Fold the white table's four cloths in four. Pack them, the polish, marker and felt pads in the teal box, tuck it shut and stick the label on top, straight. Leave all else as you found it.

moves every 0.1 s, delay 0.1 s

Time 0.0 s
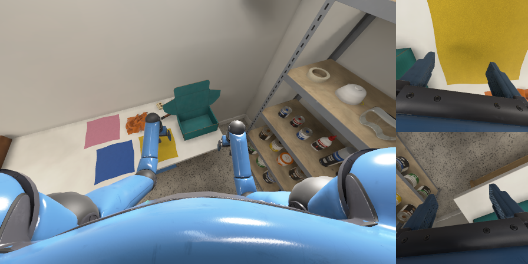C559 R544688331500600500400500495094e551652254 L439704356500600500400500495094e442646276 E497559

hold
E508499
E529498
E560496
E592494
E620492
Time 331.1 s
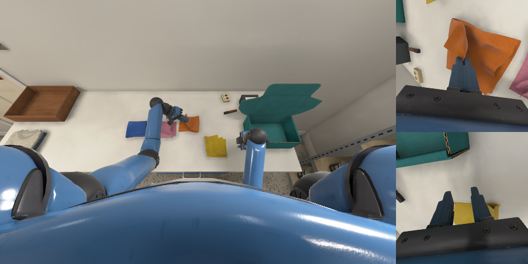C563 R562682324500596527500527404034e551650232 L482689367568574499426568500002e444641287 E500563

L491508500500500497500
L491507500500500497500
L490507500500500497500
L491507499500500497500
L492507499
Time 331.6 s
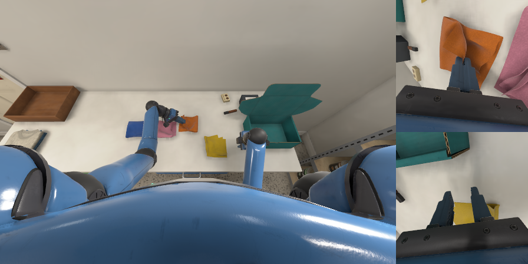C563 R562682324500596527500527404034e551650232 L476693367572569499431572500002e441641289 E500563

L495504500500500499500
hold
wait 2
L500500499500500500510
hold
L499499500
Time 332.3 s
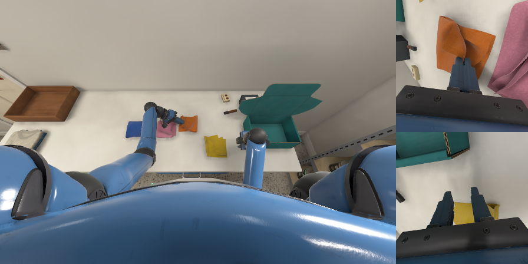C563 R562682324500596527500527404034e551650232 L475695367573568499432573500002e440640289 E500563

hold
hold
hold
L500499500500500500512
hold
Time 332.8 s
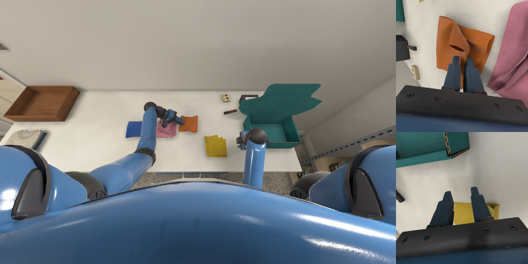C563 R562682324500596527500527404034e551650232 L474694367573568499432573500019e440640289 E500563

L499498500500500500512
L498497500
L496496500500500501500
L493495500500500503500
L490494500500500504500
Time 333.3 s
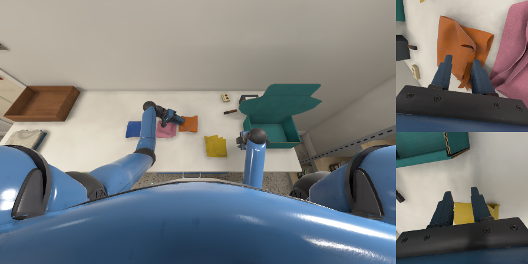C563 R562682324500596527500527404034e551650232 L473693367572569499431572500036e440640289 E500563

L488493499500500503500
L488491500500500503500
L489490500500500504500
L492490500500500506500
L495490499500500510500
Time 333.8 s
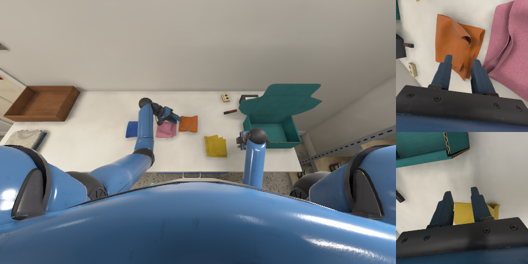C563 R562682324500596527500527404034e551650232 L467688367567574499426567500036e439641288 E500563

L496488499500500512500
L497487498500500513500
L497485498500500513500
L497484498500500512500
L497487499500500509500
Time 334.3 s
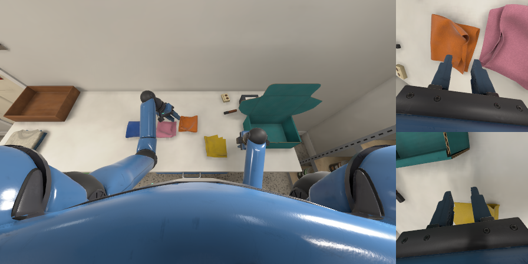C563 R562682324500596527500527404034e551650232 L465681366548588500412548500036e442641287 E500563

L499494500500500505500
hold
hold
hold
hold
L506501499498495503493
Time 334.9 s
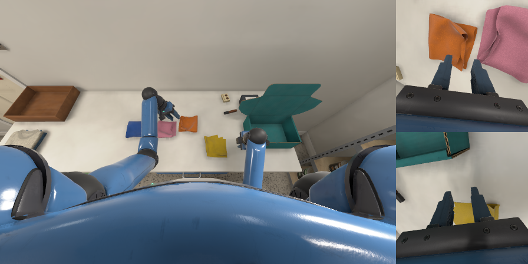C563 R562682324500596527500527404034e551650232 L464679366542591500409542500036e443641288 E500563

L513502498496489507487
L516503497496487509500
L514504498496487509487
L513506498496486508500
L513507498496486508493
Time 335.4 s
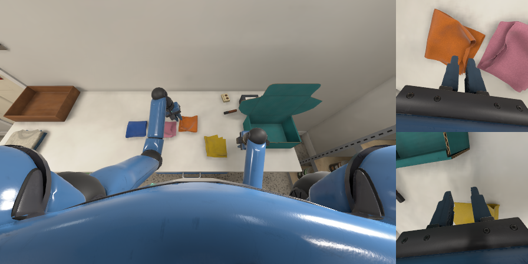C563 R562682324500596527500527404034e551650232 L471681365529596501407528478017e447642287 E500563

L512507498496487508500
L511507498496487508500
L512509497497486508500
L513510497498485508500
L513512497499485507500
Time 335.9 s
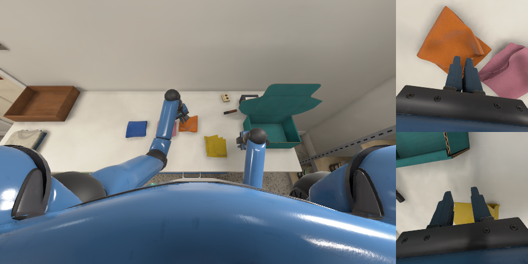C563 R562682324500596527500527404034e551650232 L478685363514599500413512452009e453641287 E500563

L512514498499485507491
L508514498499485507500
L505512499499486507500
L503511499499492504500
L501510499
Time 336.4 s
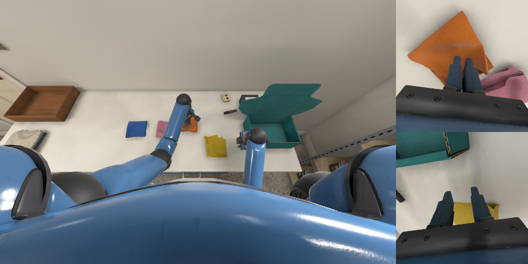C563 R562682324500596527500527404034e551650232 L482693363500600500428500430006e458641287 E500563

L500509500500500500500
L500508500
L500507500
L500507499
L500506500
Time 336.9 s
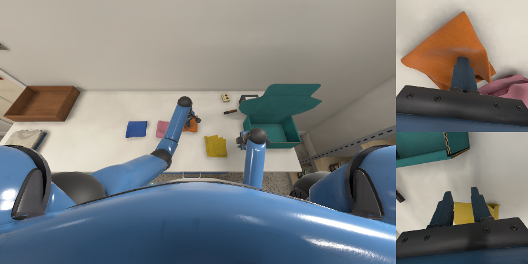C563 R562682324500596527500527404034e551650232 L482698363500600499429499430000e458641287 E500563

L500505500
hold
hold
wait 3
L498500498500500500510
L497500497500500500516
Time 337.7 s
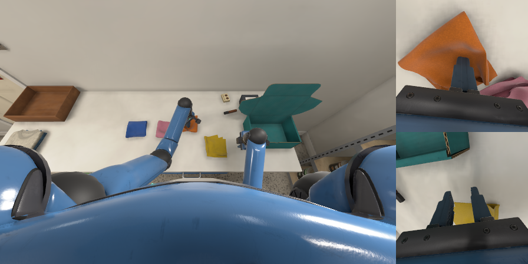C563 R562682324500596527500527404034e551650232 L482699363500600499428500430000e458641287 E500563

L497500497
L497500497500500500523
L496500496
L496500496500500500508
L497500497
